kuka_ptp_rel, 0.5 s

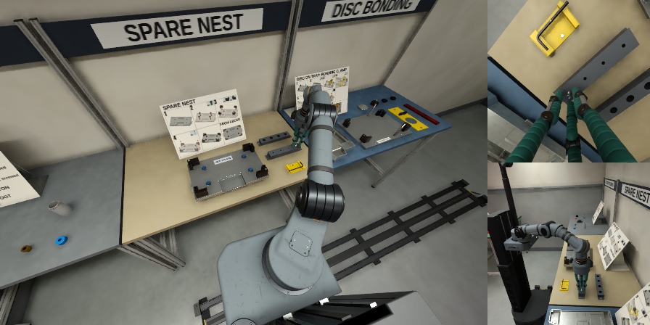R joints 48 -20 69 42 -23 82 -56, 615 -355 61, 0 1 -100, -8 100 1, 24. Torso joints 817. Base. Head -17 52. Camera 12 147 784, 59 -18 -78, -29 -96 0

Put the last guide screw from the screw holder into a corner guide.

PTP_REL {A1 0.02, A2 -0.03, A3 0.04, A4 0.04, A5 0.04, A6 -0.08, A7 0.06}
GRIP(0.0)
